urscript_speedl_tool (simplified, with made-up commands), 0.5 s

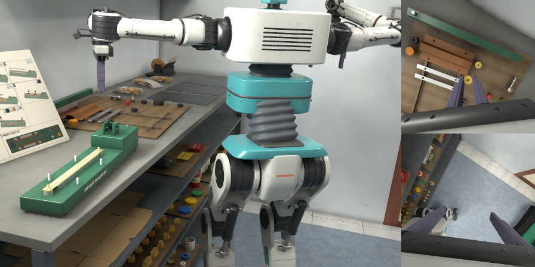R 567 230 1819, 0 100 0, 99 0 11, 128. L -365 330 1554, -1 100 1, -31 -1 95, 22. Base. Camera 428, 2 30 95, 100 -5 0

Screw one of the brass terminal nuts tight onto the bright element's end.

right: speedl(in_tool([0.000, 0.000, 0.000, 0.00, 0.00, 0.00]), a=5)
right: rq_move(0)
left: speedl(in_tool([0.014, -0.096, 0.010, 0.00, 0.00, -0.53]), a=5)
left: rq_move(255)
set_base([0.000, 0.000, 0.000])
